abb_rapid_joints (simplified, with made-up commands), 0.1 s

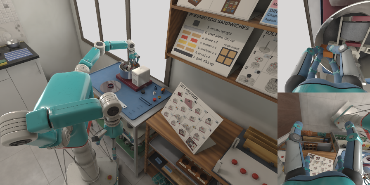R joints 9 147 9 107 -31 87 109, 315 -367 395, 0 0 -100, 0 100 0, 126, tips 0 -73 123, 72 0 123, 0 72 123, -72 0 123. L joints 66 92 -75 58 -78 69 -116, 452 727 160, 20 15 -97, -11 -98 -17, 15, tips 0 19 122, 9 0 123, 0 -9 122, -18 0 122. Torso joints 418. Base. Camera 384 -833 1035, 5 78 -63, 100 -7 0
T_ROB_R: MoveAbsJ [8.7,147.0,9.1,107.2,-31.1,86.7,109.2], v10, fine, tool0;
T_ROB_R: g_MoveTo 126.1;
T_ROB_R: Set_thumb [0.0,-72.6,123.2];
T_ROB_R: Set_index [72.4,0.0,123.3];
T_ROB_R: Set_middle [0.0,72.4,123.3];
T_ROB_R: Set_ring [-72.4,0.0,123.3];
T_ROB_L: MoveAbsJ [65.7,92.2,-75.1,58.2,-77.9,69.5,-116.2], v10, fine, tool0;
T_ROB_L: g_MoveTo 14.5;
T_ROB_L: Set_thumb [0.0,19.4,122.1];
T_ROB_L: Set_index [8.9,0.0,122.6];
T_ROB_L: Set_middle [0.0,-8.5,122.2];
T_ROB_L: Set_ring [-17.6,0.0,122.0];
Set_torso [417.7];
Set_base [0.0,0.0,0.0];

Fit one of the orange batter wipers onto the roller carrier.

T_ROB_R: Set_index [72.3,0.0,123.3];
T_ROB_R: Set_ring [-72.3,0.0,123.3];
T_ROB_L: MoveAbsJ [65.8,92.2,-75.1,58.2,-77.9,69.6,-116.2], v10, fine, tool0;
T_ROB_L: g_MoveTo 0.1;
T_ROB_L: Set_thumb [0.0,9.3,117.5];
T_ROB_L: Set_index [-6.1,-2.0,113.6];
T_ROB_L: Set_middle [2.0,5.6,114.0];
T_ROB_L: Set_ring [-2.7,-2.0,114.1];
